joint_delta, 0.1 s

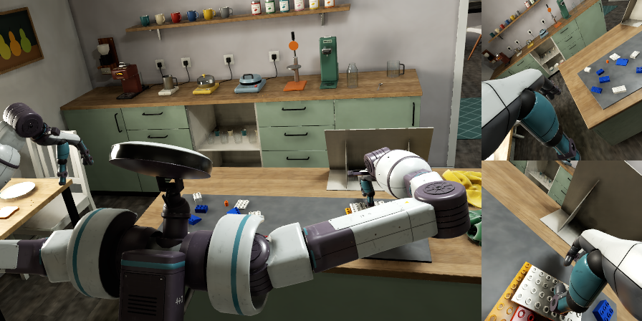R joints 141 69 -118 95 -94 43 -164, 802 -454 49, 1 -1 -100, 97 23 1, 26, tips 24 26 136, 25 90 136, 9 54 91. L joints 118 107 -32 131 110 -96 31, 361 459 395, 0 0 -100, -100 0 0, 119, tips 21 14 152, 30 -130 154, 6 -130 154. Torso joints 373. Base. Camera -707 -503 962, 85 31 -42, 28 -95 -13

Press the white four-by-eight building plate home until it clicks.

R492499499499494491502502t500497497i500503499m500500502 L499498501500499499501500i500500500m500500500 B500500500
